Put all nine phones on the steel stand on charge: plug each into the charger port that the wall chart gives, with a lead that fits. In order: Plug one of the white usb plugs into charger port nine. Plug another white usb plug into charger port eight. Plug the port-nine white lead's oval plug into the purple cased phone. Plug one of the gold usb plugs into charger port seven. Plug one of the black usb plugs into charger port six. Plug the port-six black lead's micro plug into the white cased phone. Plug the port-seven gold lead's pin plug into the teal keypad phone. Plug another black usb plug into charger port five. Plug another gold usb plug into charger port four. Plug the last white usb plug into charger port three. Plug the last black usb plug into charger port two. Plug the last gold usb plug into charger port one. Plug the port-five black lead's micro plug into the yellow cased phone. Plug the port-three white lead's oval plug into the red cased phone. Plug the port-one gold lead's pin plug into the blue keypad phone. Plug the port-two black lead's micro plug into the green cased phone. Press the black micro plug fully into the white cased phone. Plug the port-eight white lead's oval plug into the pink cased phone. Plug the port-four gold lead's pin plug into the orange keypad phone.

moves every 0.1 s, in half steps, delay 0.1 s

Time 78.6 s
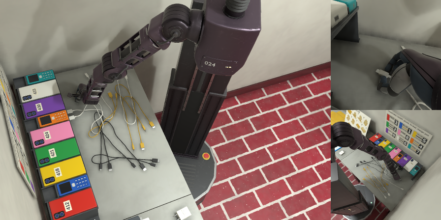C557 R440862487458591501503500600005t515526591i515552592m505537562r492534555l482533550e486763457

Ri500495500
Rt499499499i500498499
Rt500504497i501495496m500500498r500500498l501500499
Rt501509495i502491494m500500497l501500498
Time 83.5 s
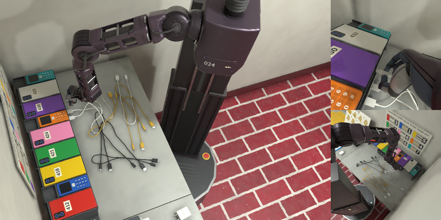C557 R437838464461590482469506595002t514528590i516547591m505538553r492536547l482535543e463733452

R494498496
R494498498
R496500498
R496498496
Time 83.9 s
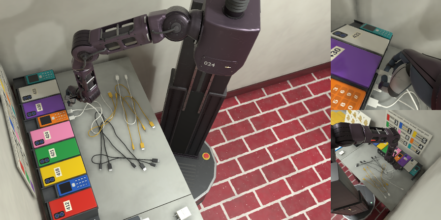C557 R435838464462590481468506595002t514528590i516547591m505538553r492536547l482535543e463733452

hold
R498498496500502502500t501505498
Rt501506498i501493497
R500500498500500500500t502508497i501492495
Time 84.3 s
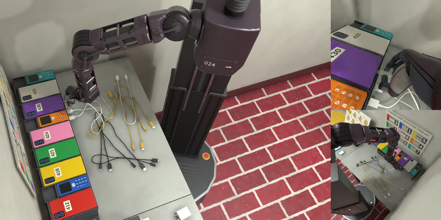C557 R435838464461590482469506595002t514528589i516548591m505538553r492536547l482535543e463733452

R500500498t502509497i501491495
Rt502510496i502490494
R498500498t503516492i503485490
R496500496500502500500t504517490i504483488
